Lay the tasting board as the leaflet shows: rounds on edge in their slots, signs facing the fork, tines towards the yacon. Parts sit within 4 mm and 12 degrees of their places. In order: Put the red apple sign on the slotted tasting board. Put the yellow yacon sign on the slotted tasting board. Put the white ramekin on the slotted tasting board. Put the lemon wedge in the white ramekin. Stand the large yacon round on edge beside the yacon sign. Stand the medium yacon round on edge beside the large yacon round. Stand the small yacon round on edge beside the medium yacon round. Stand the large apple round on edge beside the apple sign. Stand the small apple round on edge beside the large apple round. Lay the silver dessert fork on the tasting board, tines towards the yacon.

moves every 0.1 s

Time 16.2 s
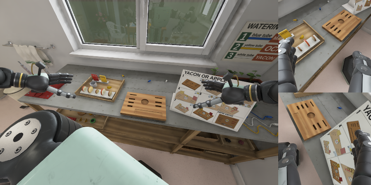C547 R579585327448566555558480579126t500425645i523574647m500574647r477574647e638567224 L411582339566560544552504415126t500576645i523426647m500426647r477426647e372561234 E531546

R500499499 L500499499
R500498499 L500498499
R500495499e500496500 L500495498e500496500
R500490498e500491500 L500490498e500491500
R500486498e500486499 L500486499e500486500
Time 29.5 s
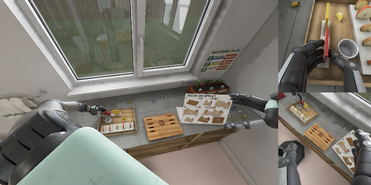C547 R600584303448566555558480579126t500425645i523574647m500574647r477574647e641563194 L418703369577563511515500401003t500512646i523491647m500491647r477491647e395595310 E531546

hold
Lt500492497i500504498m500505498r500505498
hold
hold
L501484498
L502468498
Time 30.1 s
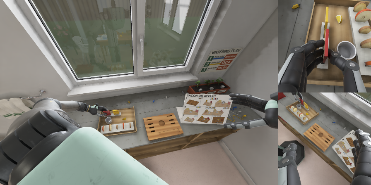C547 R600584303448566555558480579126t500425645i523574647m500574647r477574647e641563194 L418699369577563512515500401002t500511645i523492647m500492647r477491647e392592309 E531546

L505456498
L513450498
R501499498 L523450498
L534455497
L543466497
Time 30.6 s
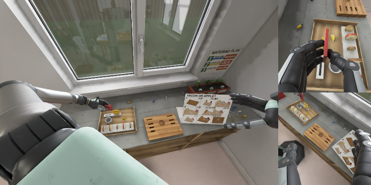C547 R600584303448566555558480579126t500425645i523574647m500574647r477574647e641563194 L430675369576563512516500401002t500511645i523492647m500492647r477491647e382565309 E531546

L549475498
L552486497500499500500
L553493497501499500500
L554497496
L554498497
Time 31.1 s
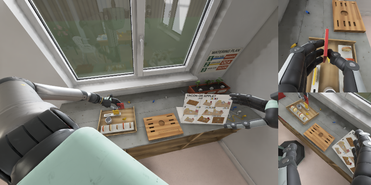C547 R600584303448566555558480579126t500425645i523574647m500574647r477574647e641563194 L459669369576563513517500401002t500511645i523492647m500492647r477491647e382562311 E531546

L554499497500499500500
L555499498e509527504
L554499498501499500500e512528506
L555499498e515530507
L554500497
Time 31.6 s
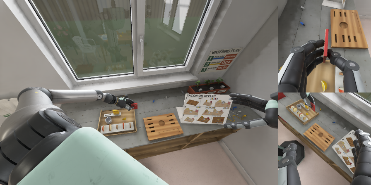C547 R600584303448566555558480579126t500425645i523574647m500574647r477574647e641563194 L490669368576563515518501402002t500511645i523492647m500492647r477491647e387577313 E531546

L554499497501499500500
L554499498
L554499498500499500500
L554499498500499500500
L553499498501499500500
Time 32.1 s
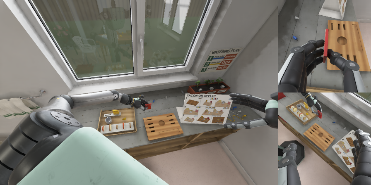C547 R600584303448566555558480579126t500425645i523574647m500574647r477574647e640563194 L520669368576563516519501402002t500511645i523492647m500492647r477491647e402595318 E531546

L553499498501499500500e538524512
L555499498e542522512
L554499499501498500500e544520510
L553500498
L553503498
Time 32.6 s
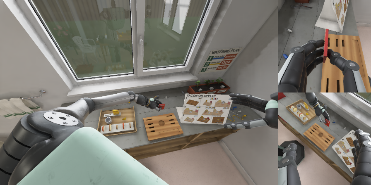C547 R600584303448566555558480579126t500425645i523574647m500574647r477574647e640563194 L551669367576563518521502402002t500511645i523492647m500492647r477491647e424607323 E531546

L552508498500499500500
L548519499
L540529499501499500500
L529539499501499500500e542511494
L517545499
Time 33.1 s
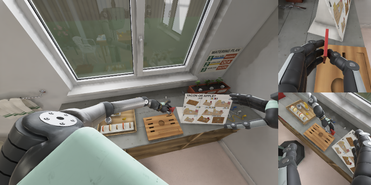C547 R599584303448566555558480579126t500425645i523574647m500574647r477574647e640563194 L573685367575563519522503402002t500511645i523492647m500492647r477491647e449615323 E531546

L506540501
L500531500
L498517499
hold
L497499500
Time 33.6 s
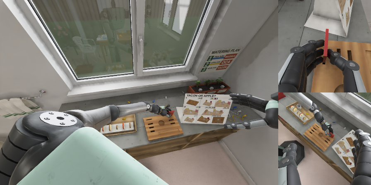C547 R599584303448566555558480579126t500425645i523574647m500574647r477574647e640563194 L574696367575563519522503403002t500511645i523492647m500492647r477491647e458618319 E531546

hold
hold
hold
L498499500
hold
L498499500
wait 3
L499499499499500500500
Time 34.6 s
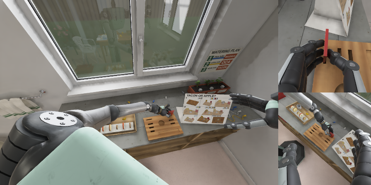C547 R599584303448566555558480579126t500425645i523574647m500574647r477574647e640563194 L574696367575563519522503403002t500511645i523492647m500492647r477491647e458618319 E531546

L499500499498500500500
L499501499498500499500
L499502499
L499503499
L498503499
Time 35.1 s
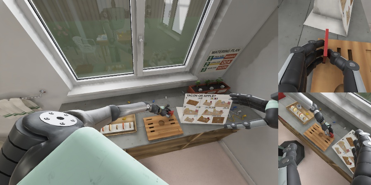C547 R599584303448566555558480579126t500425645i523574647m500574647r477574647e640563194 L574698367576563518522500403002t500511645i523492647m500492647r477491647e459618319 E531546

L498503499
L499503499
L499503500
L499504500
L499504499
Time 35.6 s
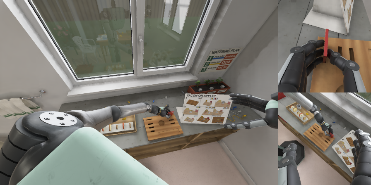C547 R599584303448566555558480579126t500425645i523574647m500574647r477574647e640563194 L574700367576563518522500403002t500511645i523492647m500492647r477491647e461618318 E531546

L499503499
L498502500
hold
L499500499
L499500499
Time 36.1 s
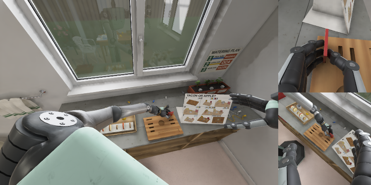C547 R599584303448566555558480579126t500425645i523574647m500574647r477574647e640563194 L574701367576563518522500403002t500511645i523491647m500492647r477492647e462619318 E531546

hold
Lt500496498i500502499m500502499r500502499
Lt500499500i500501500m500501500r500501500
Lt500501500i500499500m500499500r500499500
Lt500501500m500499500
Lt500501500i500499500m500499500r500499500
Lt500501500i500498500m500498500r500498500
Lt500505500i500495500m500495500r500495500
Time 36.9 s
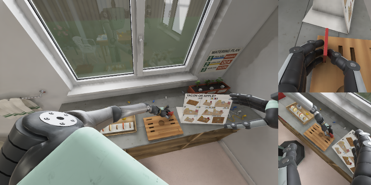C547 R599584303448566555558480579126t500425645i523574647m500574647r477574647e640563194 L574702367576563518522500403006t500513645i523489647m500489647r477490647e462619318 E531546

Lt500507500i500493500m500493500r500493500
Lt500505500
hold
hold
hold
L498489500
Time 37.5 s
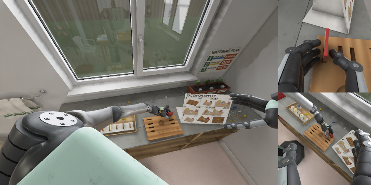C547 R599584303448566555558480579126t500425645i523574647m500574647r477574647e640563194 L574701367576563518522500403018t500519645i523483647m500483647r477483647e462619318 E531546

L498472499e486493510
L493460499t500502500i500498500m500498500r500498500e476491513
L484457500500501500500
L471468500
L458484502499501500500
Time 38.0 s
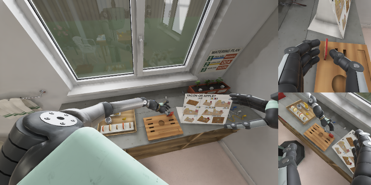C547 R599584303448566555558480579126t500425645i523574647m500574647r477574647e640563194 L567684367576563518522501402021t500520646i523481647m500481647r477481647e446615322 E531546

L449496501
L446499501t500500499
L446499502500502500500e459487498
L447499502e461484499
L447499502e462484496
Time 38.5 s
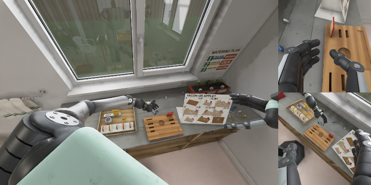C547 R600584303448566555558480579126t500425645i523574647m500574647r477574647e640563194 L539683368576564516520500402021t500520645i523481647m500481647r477481647e422609321 E531546

L448499501500501499500e465484494
L447499502500502499500
L447499502
L447499502500501500500
L449499501
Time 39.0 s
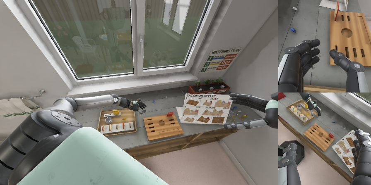C547 R600584303448566555558480579126t500425645i523574647m500574647r477574647e641563194 L510683369576563515519500402021t500520645i523481647m500481647r477481647e403598316 E531546

L448499501499501500500
L447499502
L447500502500501500500
L449499502
L448499501500501500500
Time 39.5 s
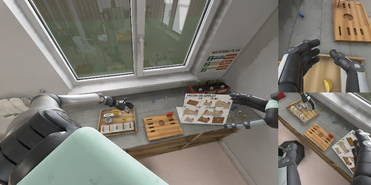C547 R600584303448566555558480579126t500425645i523574647m500574647r477574647e641563194 L481683371576563513517500402021t500520645i523481647m500481647r477481647e391586312 E531546

L448499501500502500500
L449499502
L448499503
L448499502500501500500
L449498501
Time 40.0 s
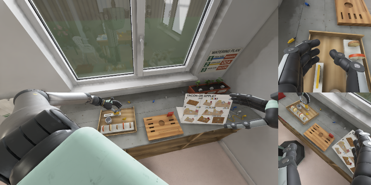C547 R600584303448566555558480579126t500425645i523574647m500574647r477574647e641563194 L452683372576563512515500401021t500520645i523481647m500481647r477481647e385577310 E531546

L457504501
L472514500
L487514499
L496507499
L500501499
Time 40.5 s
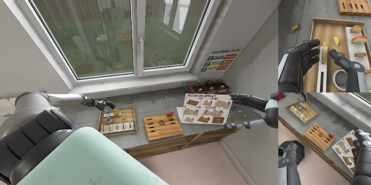C547 R600584303448566555558480579126t500425645i523574647m500574647r477574647e641563194 L438688372577563511515500401021t500520645i523481647m500481647r477481647e386580309 E531546

hold
L500498499500500500500
hold
hold
hold
L501499498
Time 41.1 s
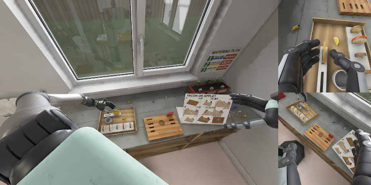C547 R600584303448566555558480579126t500425645i523574647m500574647r477574647e641563194 L438688372577563511515500401021t500520645i523481647m500481647r477481647e386580309 E531546

hold
L501499498
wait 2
L500499499
L500501499
L501510499
